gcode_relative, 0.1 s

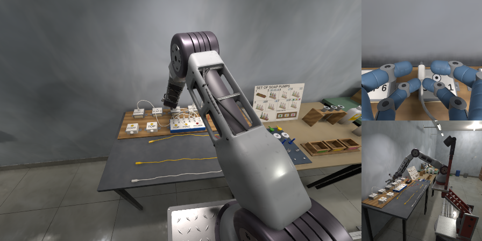R 1003 182 129, 79 1 -62, 2 -100 0, 22, tips 18 -19 131, 18 19 130, -18 8 146, -18 -9 146. Base. Head -6 45. Camera 231 182 692, 71 -7 -70, -10 -100 0

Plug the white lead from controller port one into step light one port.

G91 G1 X-1.4 Y-2.9 Z-0.9 A1.6 B0.9 C-1.5 S22.4
